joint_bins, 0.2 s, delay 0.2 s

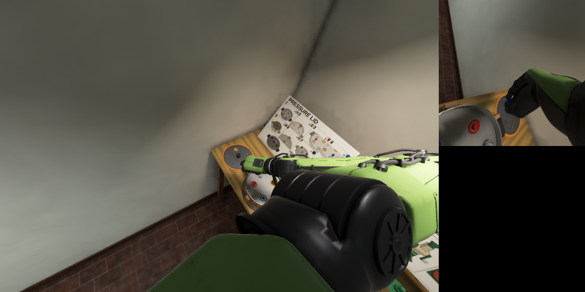R joints -49 64 115 -16 31, 309 -366 161, 23 -20 -95, 86 51 10, 11, tips 15 33 124, 24 59 125, 6 59 125, -10 43 56. Torso joints 937. Base. Head -37 54. Camera 108 -45 842, 46 -35 -81, -60 -80 0

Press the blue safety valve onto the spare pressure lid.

117 121 111 157 138 0 128 128 128 128 128 128 128 128 128 128 128 128 128 128 128 128 128 128
